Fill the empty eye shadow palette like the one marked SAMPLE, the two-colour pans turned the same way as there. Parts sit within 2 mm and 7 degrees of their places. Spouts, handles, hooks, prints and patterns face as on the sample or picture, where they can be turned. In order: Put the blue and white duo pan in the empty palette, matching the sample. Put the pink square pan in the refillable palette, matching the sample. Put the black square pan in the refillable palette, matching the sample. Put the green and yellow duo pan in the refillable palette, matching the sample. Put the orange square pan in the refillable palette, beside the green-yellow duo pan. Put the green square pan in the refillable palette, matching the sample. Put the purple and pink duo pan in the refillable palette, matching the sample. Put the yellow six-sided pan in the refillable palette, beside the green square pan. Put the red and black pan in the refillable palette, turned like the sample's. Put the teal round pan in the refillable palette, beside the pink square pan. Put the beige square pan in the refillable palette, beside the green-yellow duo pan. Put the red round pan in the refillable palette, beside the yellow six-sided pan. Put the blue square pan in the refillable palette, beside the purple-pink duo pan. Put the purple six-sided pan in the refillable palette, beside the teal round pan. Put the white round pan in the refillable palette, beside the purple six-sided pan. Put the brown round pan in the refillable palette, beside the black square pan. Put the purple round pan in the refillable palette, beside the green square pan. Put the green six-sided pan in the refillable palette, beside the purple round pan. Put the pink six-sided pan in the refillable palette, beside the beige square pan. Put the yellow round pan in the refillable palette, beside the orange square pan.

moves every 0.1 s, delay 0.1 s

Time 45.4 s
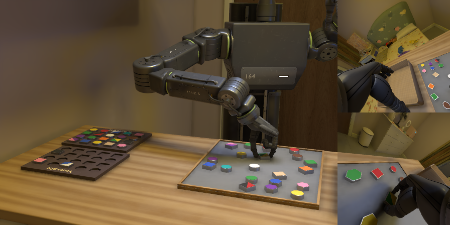C513 R568598551500600500599500511017t513519605i513560605m505536562r492534556l482533550e486548590 L606510540500600500495500600081t513510603i518411604m503410605r489410602l476412586e666471609

Ri500495500
Rt500501500i500499500
Rt500505499i500495499m500500499r500500499l501500499
Rt501506498i501493498m500500497r500500497l501500498
Rt501507498i501492498
Rt500507499m500500497r500500497l500500498
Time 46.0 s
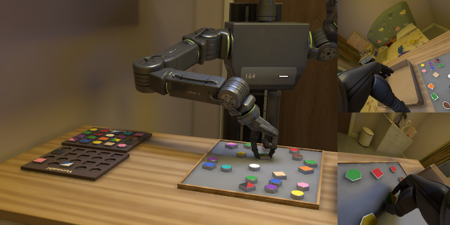C513 R568598550500600500599500511013t513521604i513558605m505536560r492534554l482533549e486548589 L606510540500600500495500600081t513510603i518411604m503410605r489410602l476412586e666471609

Rm500500497l500500498
Rr500500498l500500498
hold
hold
R500493501m500501499r499501499l500501499
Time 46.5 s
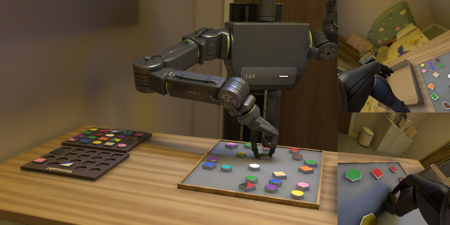C513 R568598550500600500599500511013t512521605i513558605m505536557r492533551l482533546e486548589 L606510540500600500495500600081t513510603i518411604m503410605r489410602l476412586e666471609

R500488501
R496482501500504500500
R490481502500508500500
R478482501500515500500
R467484502500520500500
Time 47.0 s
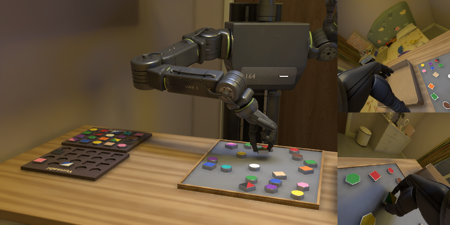C513 R565592551500600500600500503014t512521605i513558605m505537556r491534550l482534545e482545592 L606510540500600500495500600081t513510603i518411604m503410605r489410602l476412586e666471609

R454489502500523500500
R446494502500524500500e464487540
R441498502500524500500e465486544
R440499502500525500500e468484545
R439499502500525500500
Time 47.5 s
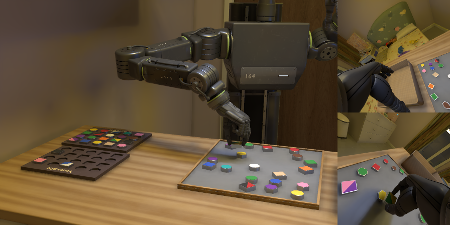C513 R544590551501600500595499470014t512521605i513558605m505537556r491534550l482534545e468540608 L606510540500600500495500600081t513510603i518411604m503410605r489410602l476412586e666471609

R439499502500525501500
R439499502500525501500
R438499502500525501500
R438499502500525500500
R439499503500525500500
